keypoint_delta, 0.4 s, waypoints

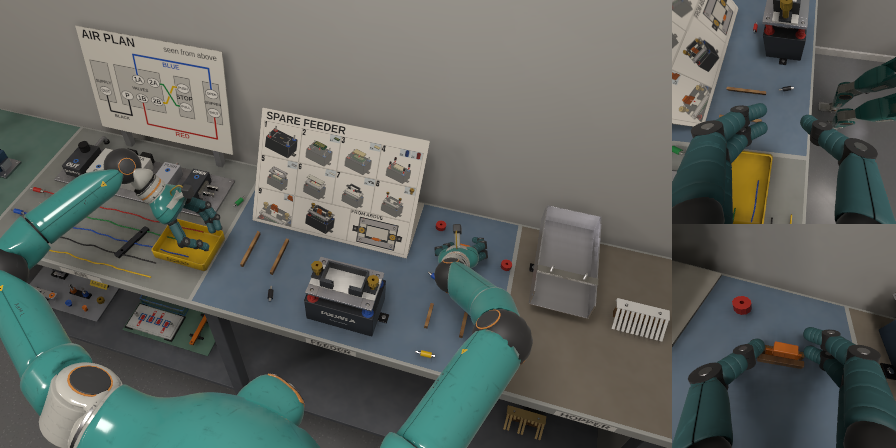R 277 1155 879, 28 57 77, 95 -25 -17, 43, tips 0 -30 146, 12 29 147, -12 30 147. L -314 1009 809, 61 78 -16, -25 -1 -97, 37, tips 0 27 145, 12 -27 147, -12 -26 147. Base. Camera 2054, -2 77 64, 100 3 0

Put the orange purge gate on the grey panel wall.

R500500500523494495475506504t500511499i500490500m500490500 L500500500499500495501500504t500501500i500500500m500500500
